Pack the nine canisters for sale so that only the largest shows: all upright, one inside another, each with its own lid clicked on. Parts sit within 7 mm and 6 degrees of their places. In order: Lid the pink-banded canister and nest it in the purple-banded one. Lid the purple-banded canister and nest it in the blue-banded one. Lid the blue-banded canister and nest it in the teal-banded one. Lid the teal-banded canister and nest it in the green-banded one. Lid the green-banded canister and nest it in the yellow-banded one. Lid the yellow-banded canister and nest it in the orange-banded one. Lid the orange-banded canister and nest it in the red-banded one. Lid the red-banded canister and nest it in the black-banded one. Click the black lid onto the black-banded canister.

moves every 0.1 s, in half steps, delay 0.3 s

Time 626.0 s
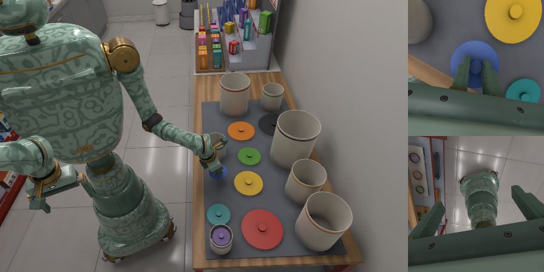C546 R396660341500600499408500461110e325592332 L506723409531594513535502406020e436684450

L500470393498538501500e540478452
L500474395500538502500e538476451
L498478393498540500500e536472451
L499488391498540500500e538468451
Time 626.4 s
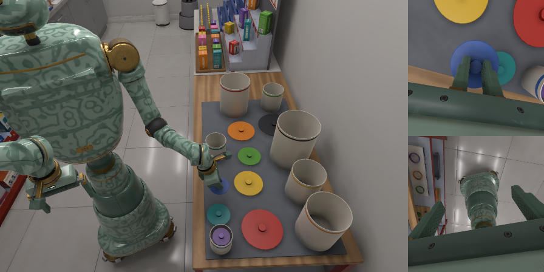C546 R396660341500600499408500461110e325592332 L506717386533594504507502400020e442681439

L498498393498538500500e540464454
L498510393498538501500
L498518395498538501500
L498520411498534501500
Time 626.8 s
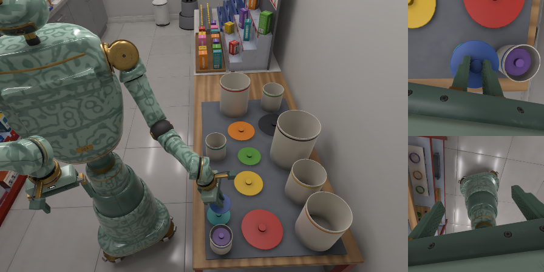C546 R396660341500600499408500461110e325592332 L506713364532594494479501402020e450675428

L498518430498526500500
L499510461498516500500
L499504487
hold
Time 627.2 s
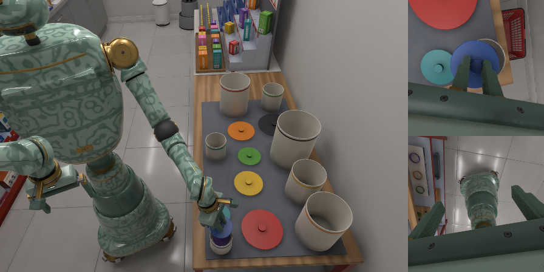C546 R396660341500600499408500461110e325592332 L506717343529595486455501411020e457665416

hold
L498508501
L498518501
L498520501
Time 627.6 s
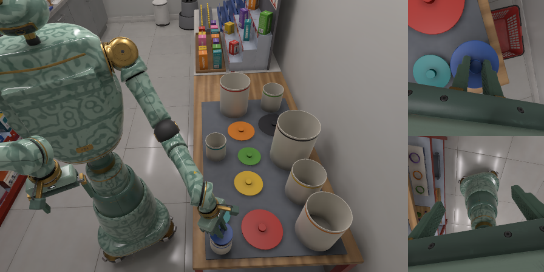C546 R396660341500600499408500461110e325592332 L506718340529594484451501413020e458662413

L500516500
L500514500
L500514500
L500518502
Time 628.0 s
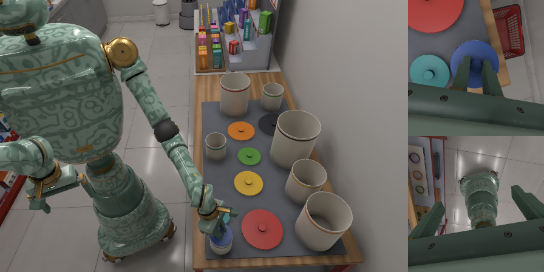C546 R396660341500600500408500461110e325592332 L505722340529594484451501413020e458662413

L500526502
hold
hold
L500514502
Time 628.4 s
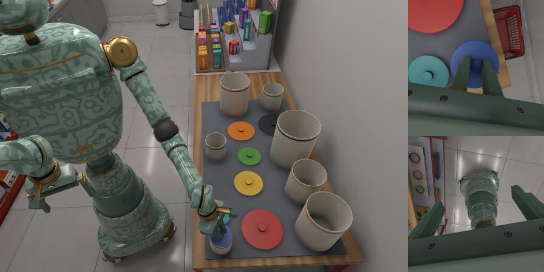C546 R395660341500600499408500461110e325592332 L505723340529594484451500413020e458662413

L500502502
L500492502
L500482502
L500476502
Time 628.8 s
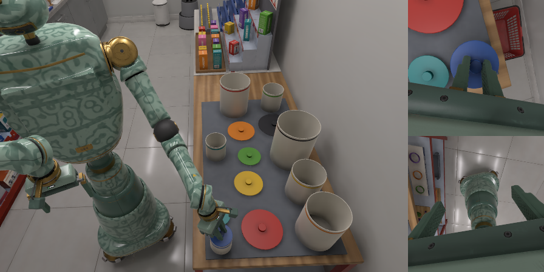C546 R396660341500600499408500461110e325592332 L505723340530594484451500413020e458662413

L498478501
hold
L500496500
hold
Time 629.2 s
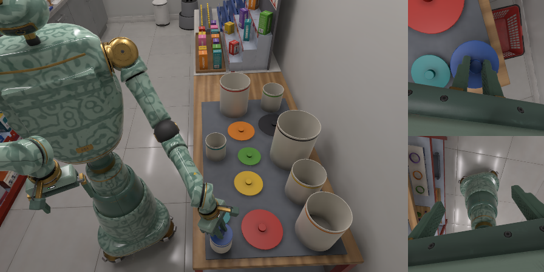C546 R396660341500600500408500461110e325592332 L505719340529594484451500413020e458662413

hold
hold
hold
L500480510500496500500
L498464524500492500500
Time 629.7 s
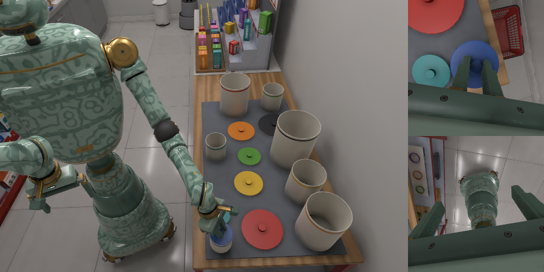C546 R396660341500600500408500461110e325592332 L505719340529594484451500413020e458662413

L497460555500480500500
L499466584500470500500
L499470602500464500500e471544553
L499472611502460500500
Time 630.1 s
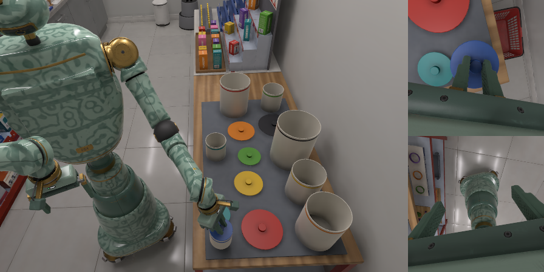C546 R396660341500600500408500461110e325592332 L505714343529594485455500411020e457664415

L498472615502458500500
L498470615502458500500
L498470615502458499500
L498472615502458499500
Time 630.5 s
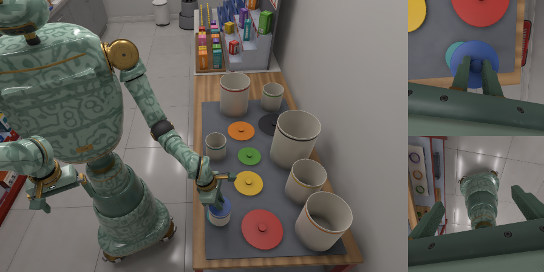C546 R396660341500600500408500461110e325592332 L506708364532595493480500402020e451673425

L498472616502458500500e460516511
L498470616502458500500
L498472615502460500500
L498474615502458500500
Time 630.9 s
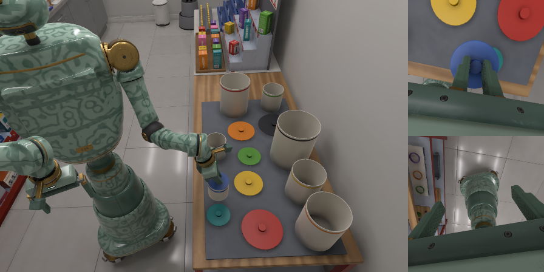C546 R396660341500600500408500461110e325592332 L505702388533594503509500400020e441679430

L498476615502458500500e480500497
L496480614502458500500e488500499
L496484614502458500500e491498494
L496488612502460500500e495498486
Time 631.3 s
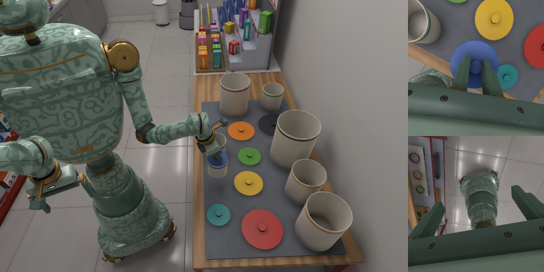C546 R396660341500600500408500461110e325592332 L505696411530595512537500407020e434680430

L496490614502460500500e501496486
L495494610502460500500e508496492
L495496593502466500500
L496498569502474500500
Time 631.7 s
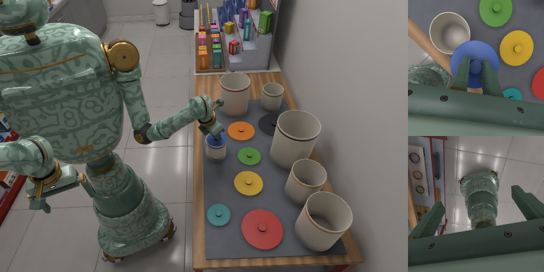C546 R396660341500600500408500461110e325592332 L505693434525595521562501421020e432680429

L499498539
L499498514500494498500
hold
L498498500500500500500
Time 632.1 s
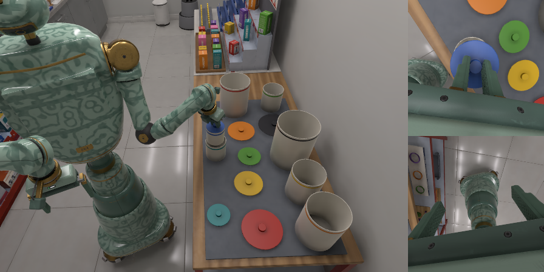C546 R396660341500600499408500461110e325592332 L504693452519594527577502437020e434679429

hold
hold
L502506499
L502516499
L500528500
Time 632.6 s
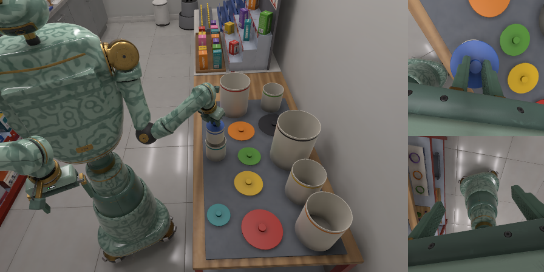C546 R396660341500600500408500461110e325592332 L504693452520594527578502437020e434680429

L500540500
L500560500e474518551
L498576500e469518563
L498582501500500500500e471516563
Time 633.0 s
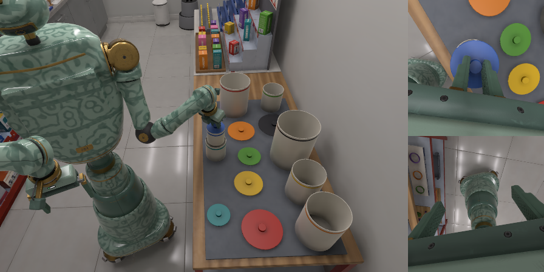C546 R396660341500600500408500461110e325592332 L505696452520594527578502437020e433681431

L498578501
L500560500
L500540500
L500518500
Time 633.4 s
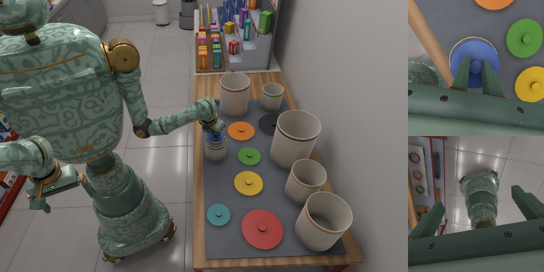C546 R396660341500600500408500461110e325592332 L505711452519594528578502438020e427684443

L498506500
hold
hold
hold
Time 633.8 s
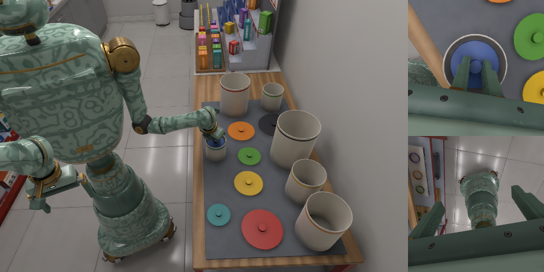C546 R396660341500600500408500461110e325592332 L505721453520594528578502438020e425685449

L500500500
L500502500
hold
L500500502500500500510
L500500502500500500506
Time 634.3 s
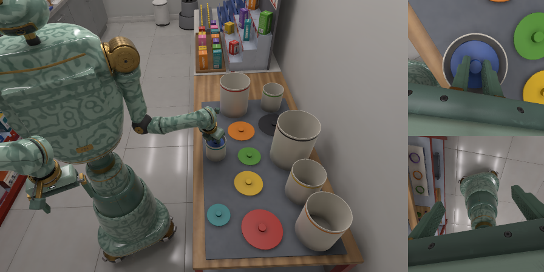C546 R396660341500600500408500461110e325592332 L504721452520594528578502438020e425685449

L500494500
L499466496500502500500
L499438487500506500512e510496467
L499428467500516500500e513494460
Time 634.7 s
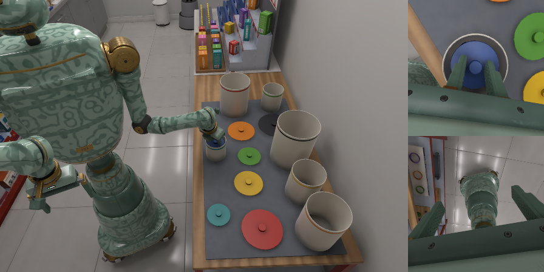C546 R396660341500600500408500461110e325592332 L504721453520594528578502438026e425685449

L503436445500526500500
L502464429500534500500
L502492420500540500500
L500508420500540500500
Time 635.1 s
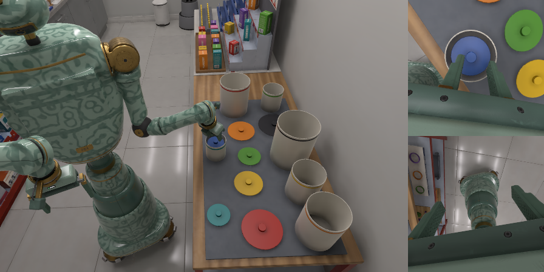C546 R396660341500600499408500461110e325592332 L504709448522594526573502431038e426684443

L500514420500540500500e503502513
L501518418500540500500e510502517
L501520418500540500500e513502515
L501522416498540501500e518500512
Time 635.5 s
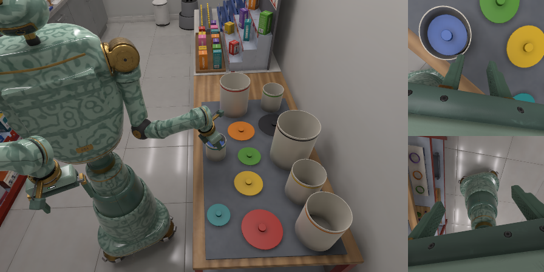C546 R396660341500600499408500461110e325592332 L505708431528594519551502414038e427684440

L501522418498540501500
L501524418498540500500
L501524418498540500500
L501526418498542500500
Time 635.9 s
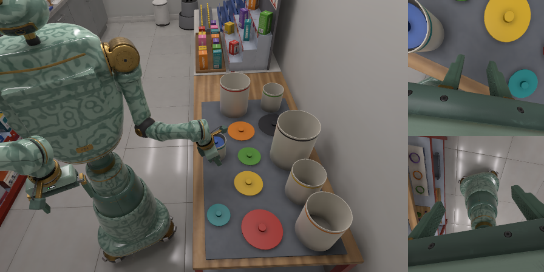C546 R396660341500600500408500461110e325592332 L505712413532594510524502403038e429684443

L499530416498542500500
L499534416498540500500e543492502
L499538416498540501500
L501546418498540501500
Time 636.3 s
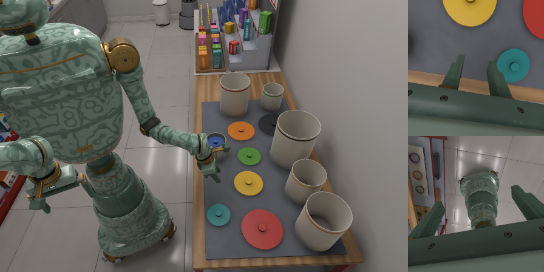C546 R396660341500600500408500461110e325592332 L505718396533594500495502400038e435683443

L500552420498540500500
L500552430498534500500
L500548447498526501500
L501530471498516501500
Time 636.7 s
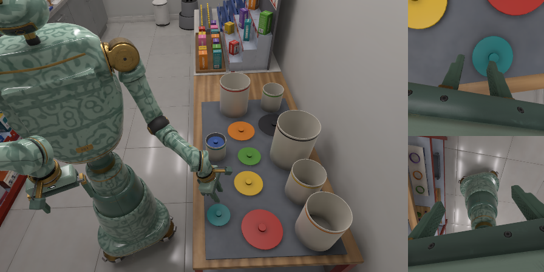C546 R396660341500600499408500461110e325592332 L505727379531595490466501406038e444681442

L500510490
hold
L500498500498500500500
hold
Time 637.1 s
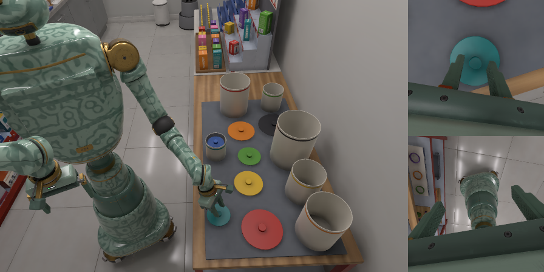C546 R396660341500600500408500461110e325592332 L505735369529595485452501412038e450678438

L500502502
L500516502
L500528500
L500530500
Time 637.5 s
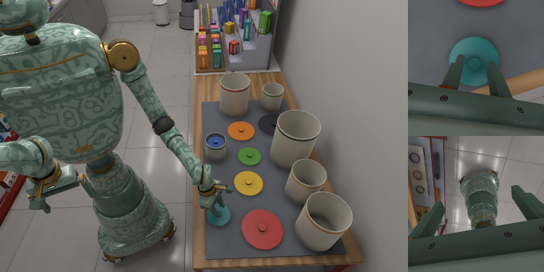C546 R396660341500600500408500461110e325592332 L505735369529594484451500413038e450678438

L500522500
L498512500
L498506500
hold
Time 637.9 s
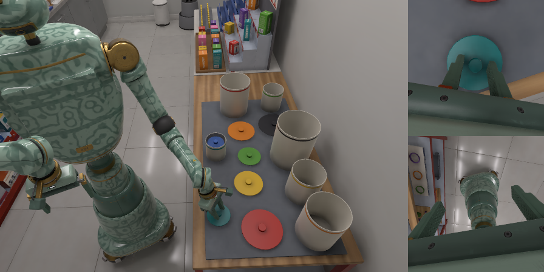C546 R396660341500600500408500461110e325592332 L505740369529594484451500413038e450678438

hold
L500498500500500500462
hold
hold
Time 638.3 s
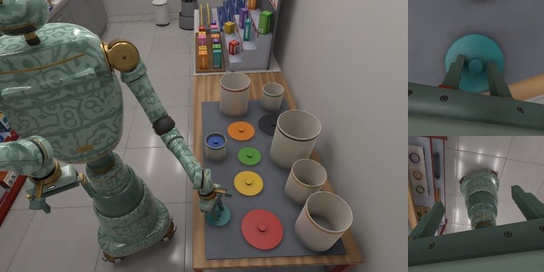C546 R396660341500600500408500461110e325592332 L504742369529594484451500413038e451678438

hold
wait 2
L500468508500502500500
L500436518500504500500
L500416537500508500500
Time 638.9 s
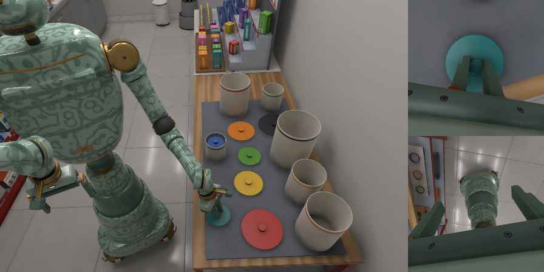C546 R396660341500600500408500461110e325592332 L504742369529594484451500413022e451678438

L499416557500514500500e496512552
L500422578500518500500e498510569
L501432591502522500500
L500442598502524500500
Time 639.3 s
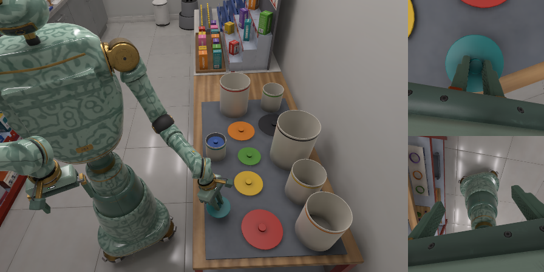C546 R396660341500600500408500461110e325592332 L505728374528594482448500415022e449679442

L499450600502524500500
L501458603502524500500
L500464607502526500500
L499472611500528502500
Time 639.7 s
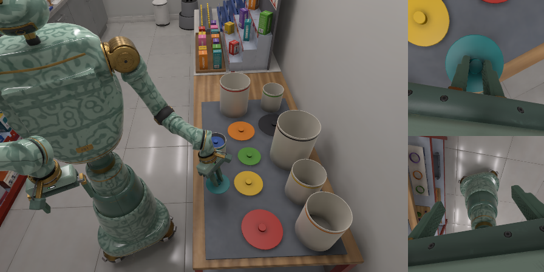C546 R396660341500600500408500461110e325592332 L505715393526594478435500424022e448681457

L498480613500528502500
L498490613500528500500
L500500613502528500500e468472583
L499512611502528500500e461474569
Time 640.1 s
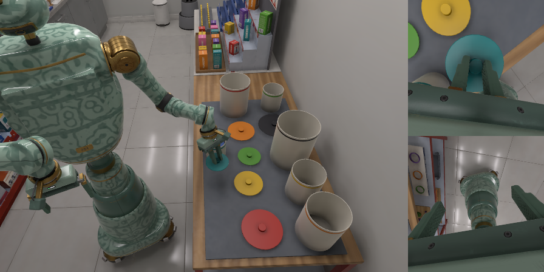C546 R396660341500600500408500461110e325592332 L505708415521594473422499437022e447678477

L498520606500526500500e460476558
L499522592500522500500e465482543
L499520574500516500500
L501512541502510499500
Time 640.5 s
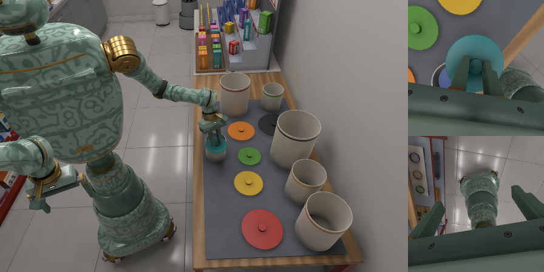C546 R396660341500600500408500461110e325592332 L505708439515594470411499454022e442672494

hold
hold
L498500500
L498502500
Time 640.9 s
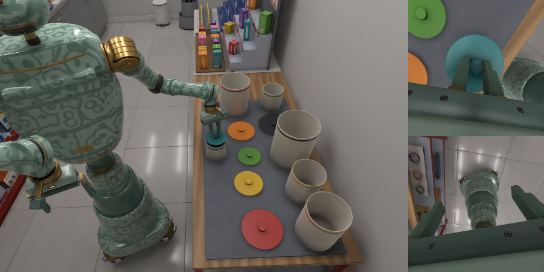C546 R396660341500600500408500461110e325592332 L505712452512594469407500463022e436669501

L498508500
L499516498
L499516498
L498514500
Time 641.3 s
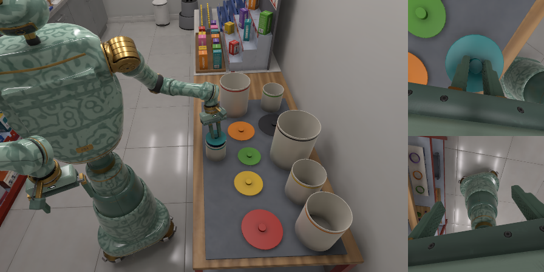C546 R396660341500600499408500461110e325592332 L505712451512594469407500463022e436669501

L498514500
L500516500
L500520500
L500526500501500502500
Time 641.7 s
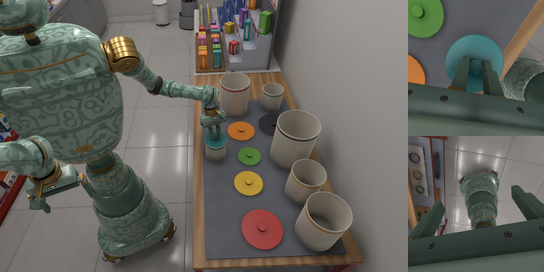C546 R396660341500600500408500461110e325592332 L505715451512594469407500463022e435670500

L500526500
hold
L500516500
L500504500
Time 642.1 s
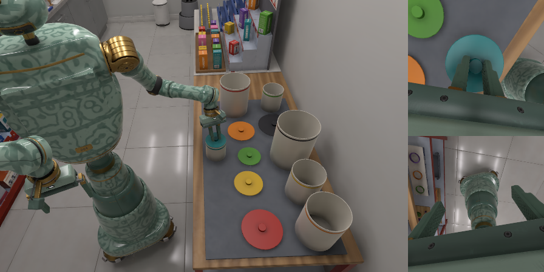C546 R395660341501600500408500461110e325592332 L505716451513594469407500463022e435671500

L500494500
L498484500e504498501
L498478500
L498478500
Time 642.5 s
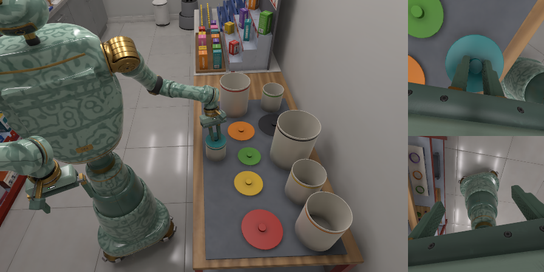C546 R396660341500600500408500461110e325592332 L505716451512594469407500463022e435670500

hold
hold
L500496502
hold
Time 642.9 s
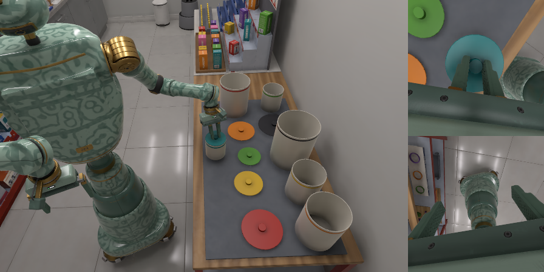C546 R396660341500600499408500461110e325592332 L505712451512594469407500463022e436670501

hold
hold
L507482512500492500500
L514468528500484500500
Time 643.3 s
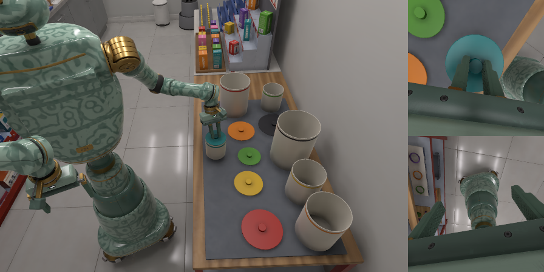C546 R396660341500600500408500461110e325592332 L505712451512594469407500463022e436669501

L523466544500476500500
L529476552500470500500
L527484550500472500500
L520490538500478498500e496500501
